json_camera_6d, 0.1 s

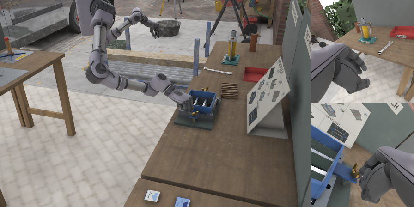R 174 47 1527, 32 90 31, 80 -8 -60, 0, tips 21 44 80, 21 53 126, 5 43 74, -11 40 66, -27 38 59. L 15 -505 2237, 28 94 21, -82 35 -45, 20, tips 16 -30 124, 22 -65 125, 5 -64 126, -12 -65 122, -32 -65 109. Base. Camera 890, -3 -87 -50
{"right": {"position": [0.174, 0.047, 1.527], "rotation": [0.511, -0.437, 0.740, 0.798, -0.078, -0.598], "gripper": 0.000, "thumb": [0.021, 0.044, 0.080], "index": [0.021, 0.053, 0.126], "middle": [0.005, 0.043, 0.074], "ring": [-0.011, 0.040, 0.066], "little": [-0.027, 0.038, 0.059]}, "left": {"position": [0.015, -0.505, 2.237], "rotation": [0.496, 0.049, -0.867, -0.822, 0.349, -0.450], "gripper": 0.020, "thumb": [0.016, -0.030, 0.124], "index": [0.022, -0.065, 0.125], "middle": [0.005, -0.064, 0.126], "ring": [-0.012, -0.065, 0.122], "little": [-0.032, -0.065, 0.109]}, "base": [0.000, 0.000, 0.000]}

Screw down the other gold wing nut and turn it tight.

{"right": {"position": [0.189, 0.036, 1.547], "rotation": [0.508, -0.440, 0.740, 0.800, -0.078, -0.595], "gripper": 0.000, "thumb": [0.021, 0.044, 0.081], "index": [0.021, 0.051, 0.126], "middle": [0.005, 0.043, 0.075], "ring": [-0.011, 0.040, 0.067], "little": [-0.027, 0.038, 0.060]}, "left": {"position": [0.015, -0.507, 2.237], "rotation": [0.496, 0.050, -0.867, -0.822, 0.350, -0.450], "gripper": 0.020, "thumb": [0.015, -0.029, 0.125], "index": [0.022, -0.065, 0.125], "middle": [0.005, -0.065, 0.126], "ring": [-0.013, -0.065, 0.122], "little": [-0.032, -0.065, 0.109]}, "base": [0.000, 0.000, 0.000]}
